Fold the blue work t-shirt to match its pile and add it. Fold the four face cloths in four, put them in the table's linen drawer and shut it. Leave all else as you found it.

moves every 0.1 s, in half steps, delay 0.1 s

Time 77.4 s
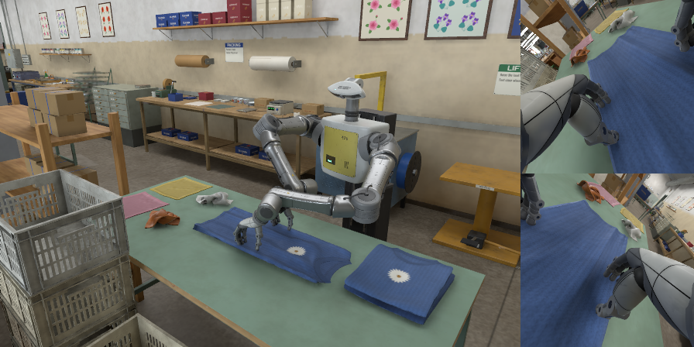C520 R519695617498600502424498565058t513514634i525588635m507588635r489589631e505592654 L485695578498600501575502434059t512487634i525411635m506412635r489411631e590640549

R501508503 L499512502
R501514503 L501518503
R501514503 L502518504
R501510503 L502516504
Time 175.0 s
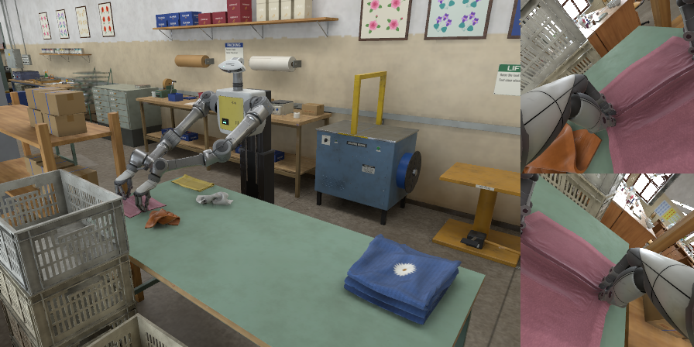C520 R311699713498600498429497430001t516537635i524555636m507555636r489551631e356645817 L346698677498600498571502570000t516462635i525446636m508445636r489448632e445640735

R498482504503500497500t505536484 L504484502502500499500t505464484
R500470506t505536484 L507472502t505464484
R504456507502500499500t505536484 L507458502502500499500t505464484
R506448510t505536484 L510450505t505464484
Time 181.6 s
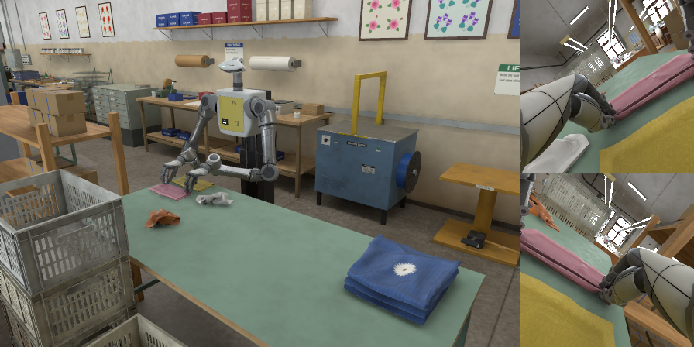C520 R356696764467587462443450435001t517539635i525557637m509557637r489551631e372679885 L394696731467587463557550565000t517460635i525445636m508444637r489448632e511682759

Rt504534485 Lt504465484
Rt504534485 Lt504465484
Rt503530487i497482492m497489494r500503500 L501498502t504470487i496518492m498509494r500498500
R501496504t500511495i500498498m498504498r500511501 L503496503498500501500t500489495i499501498m499495498r500492500
R505494506500500503500t498488499i499518500m499521500r500523502 L502494506t498512499i501483500m499483499r500472502
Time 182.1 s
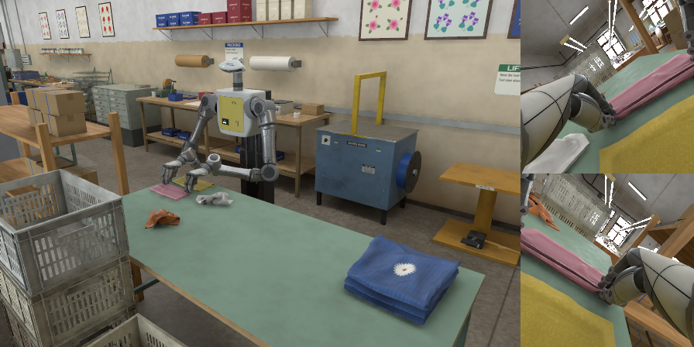C520 R356696764467587462443450435001t517539635i529554636m507558637r489553631e372679885 L394696731467587463557550565001t517460635i524444636m508443637r489447632e511682759

R508492509t497480500i497524501m500522499r500525501 L505494509t497521500i501478500m499479499r500473500
R509490508t496477500i498519499m499518498r500515499 L506492510t496523500i500480499m499483499r500481499
R508490509t498489500i498511499m499507498r500508498 L509490511t498511500i500488499m500490500r500494498
R509490511t500498500r500504499 L508490509i500496499m500496500
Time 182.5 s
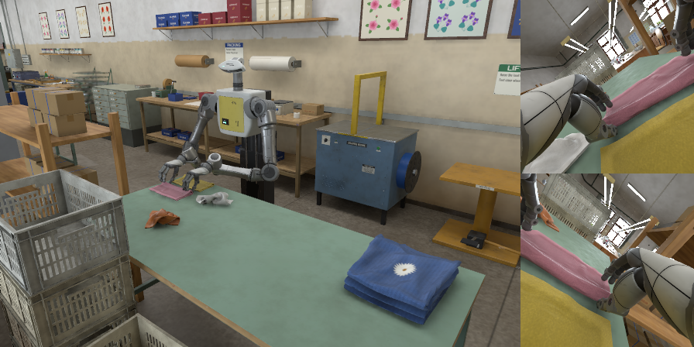C520 R357695765466586462443450435040t514522634i526577636m507580636r489578633e373679886 L395695732467586462557550565039t514478634i525423636m506423635r489420632e512682760

R509492511502500499500 L508490509502500499500t500499500
R511492509503500497500 L509490511
R511490509503500497500 L509490511503500497500
R509490508 L508492509503500497500
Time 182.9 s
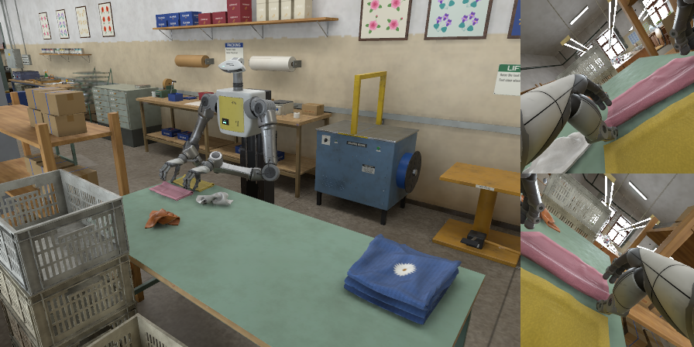C520 R359694767468587463443451434045t514520634i524582635m506582635r489581631e373679887 L397693734467587463557549566045t514480634i525419635m507419635r489419631e513683761

R505494506502500499500 L505494506503500497500
R503492503503500497500 L503490503503500497500
R501482502505500496500 L501482502503500497500
R500464500508500493500e477492477 L500464500506500495500e479494482
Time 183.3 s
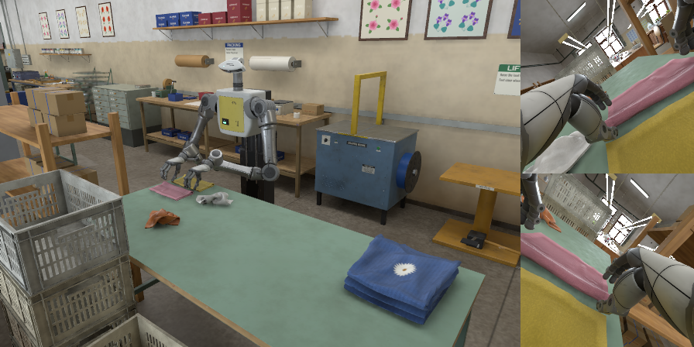C520 R359692768469588465442453434045t514520634i524582635m506582635r489581631e373679887 L397692735469588465558547567045t514480634i525419635m507419635r489419631e512683761

R500444500512500489500e466486461 L502444499512500489500e462490472
R496430501515500487500 L505432493515500484500e450488467
R491428502517500485500 L511428488517500483500e447486467
R487430506519500486500 L521430482518500484500e454482463
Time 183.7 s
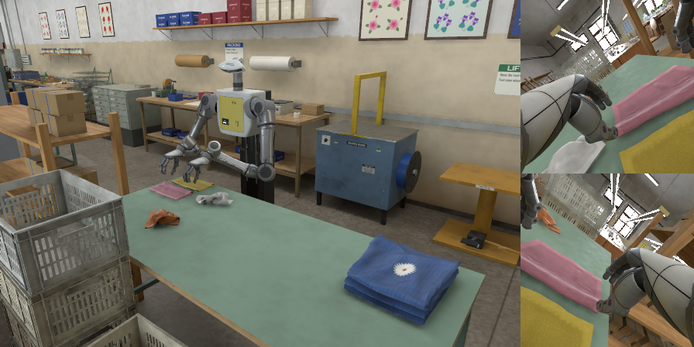C520 R359681769476593472439463430045t514520634i524582635m506582635r489581631e368677881 L398681734476593473561536570045t514480634i525419635m507419635r489419631e506681757

R481434509519500486500 L529432475518500484500e460478458
R475436511520500483500 L538438467518498484500e466474455
R469440516520500483500 L545440460518498481500
R472448517518500487500 L544450462515500484500
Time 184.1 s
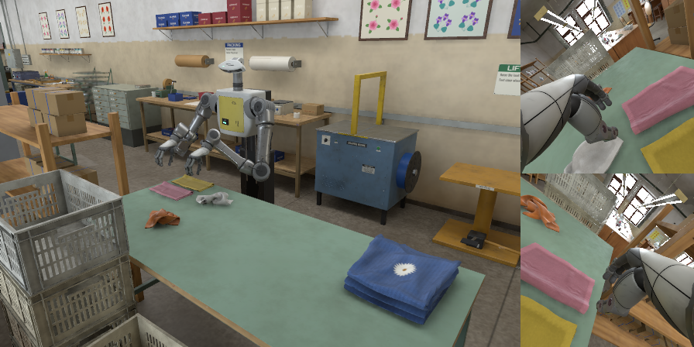C520 R355668771488598485435481426045t514520634i524582635m506582635r489581631e359672870 L405669729487598486564520574045t514480634i525419635m507419635r489418631e498677749

R479464513513500491500 L533464471512500489500
R487480506508500493500 L521480484508500493500
R495492504 L509490495
L503496500
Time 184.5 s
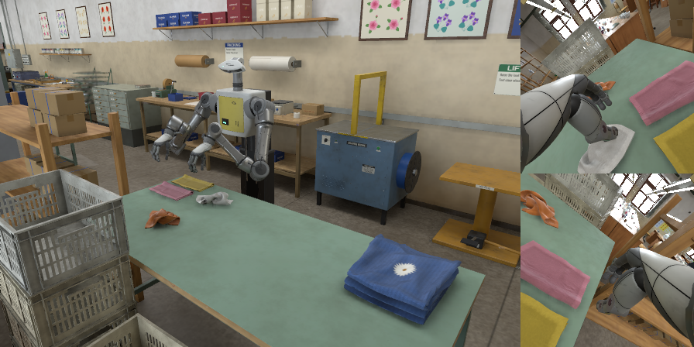C520 R351662773494600493435491425045t514520634i524582635m506582635r489581631e354667865 L411663724494600494566509575045t514480634i525419635m507419635r489418631e496673743

R501498502
hold
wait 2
R500498500 L500500500
hold
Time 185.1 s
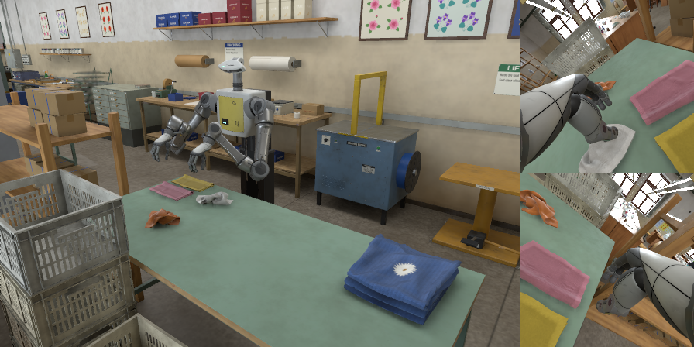C520 R351662773494600493435491425045t514520634i524582635m506582635r489581631e354667864 L411662724494600493566509575045t514480634i525419635m507419635r489418631e495673743

L500500500
hold
hold
Le503494492
Le522474459
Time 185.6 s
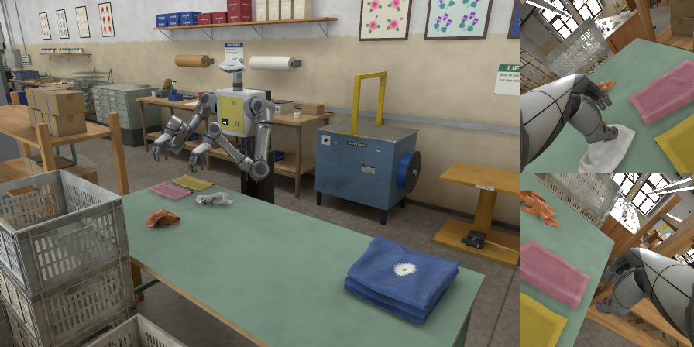C520 R351662773494600493435491425045t514520634i524582635m506582635r489581631e354667864 L410663724494600493566509575045t514480634i525419635m507419635r489418631e495673743

Le537446424
Le544424408
Le541412408
Le537406412
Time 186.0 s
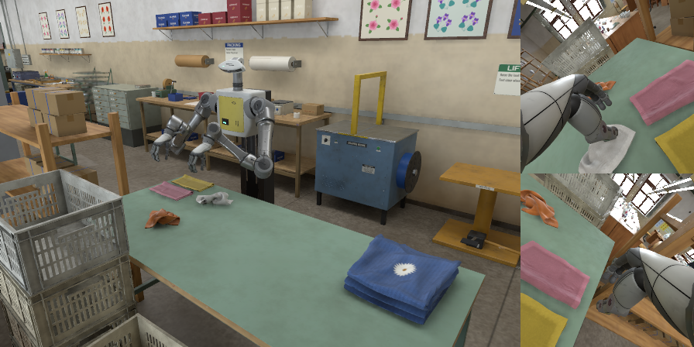C520 R351662773494600493435491425045t514520634i524582635m506582635r489581631e354667864 L410663724494600493566509575045t514480634i525419635m507419635r489418631e501664730

Le528400417
R501498502 Le522394425
Le516390433
Le509394444
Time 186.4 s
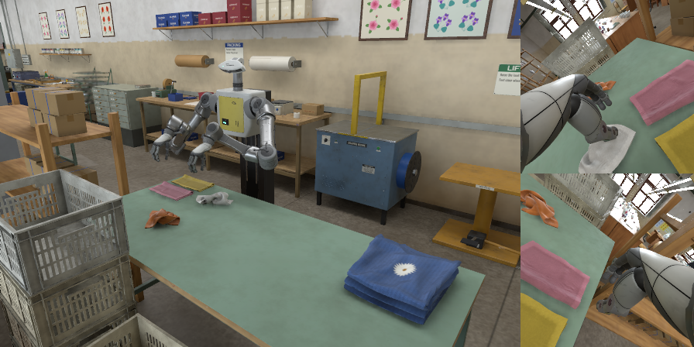C520 R351662773494600493435491425045t514520634i524582635m506582635r489581631e354667864 L410663724494600493566509575045t514480634i525419635m507419635r489418631e507644714

Le504430465
hold
hold
hold
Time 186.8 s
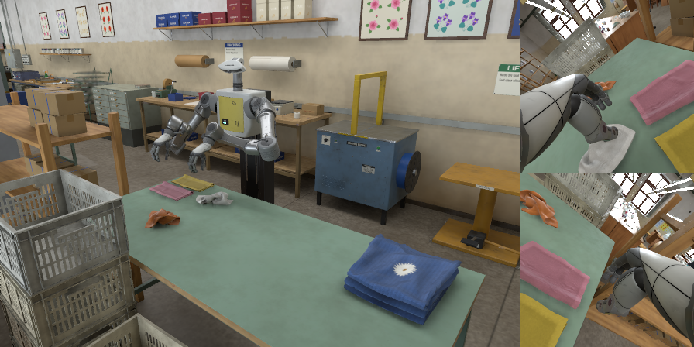C520 R351662773494600493435491425045t514520634i524582635m506582635r489581631e354667864 L411663724494600493566509575045t514480634i525419635m507419635r489418631e509630706

Re486486505
Re451456517
R501498502e423426525
Re415410527
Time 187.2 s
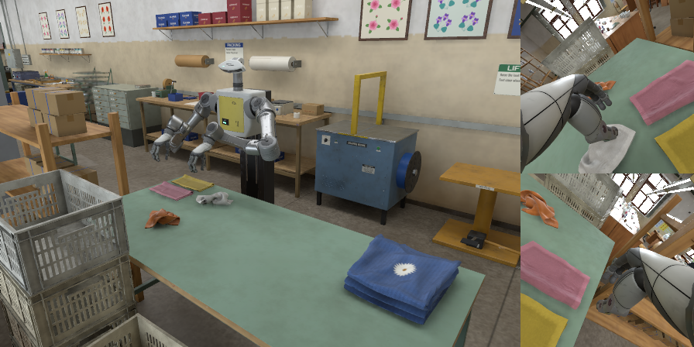C520 R351662773494600493435491425045t514520634i524582635m506582635r489581631e349663866 L411663724494600493566509575045t514480634i525419635m507419635r489418631e509630706

R501498502500500500500e418402522
Re425396515
Re433392511
Re441392506
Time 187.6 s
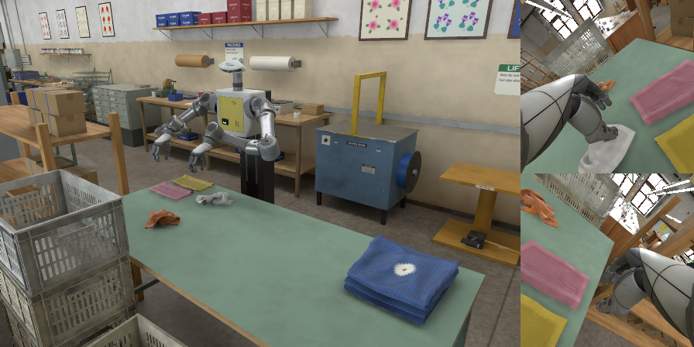C520 R351662773493600493434490425045t514520634i524582635m506582635r489581631e333644870 L410663724494600493566509575045t514480634i525419635m507419635r489418631e509630706

Re450394501
Re469426498
hold
R503500503
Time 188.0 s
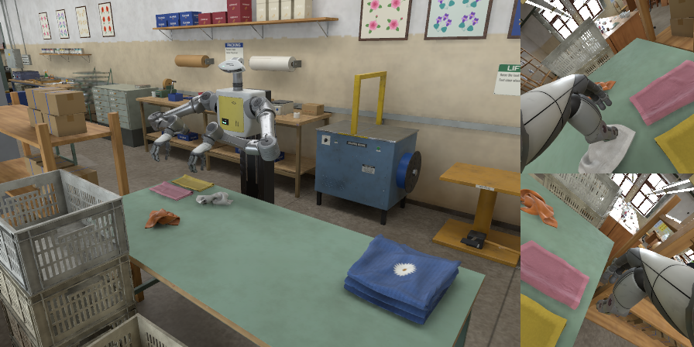C520 R351662773493600493434490425045t514520634i524582635m506582635r489581631e323625870 L410663724494600493566509575045t514480634i525419635m507419635r489418631e509630706

hold
hold
B500501500
B500508500
B500520500
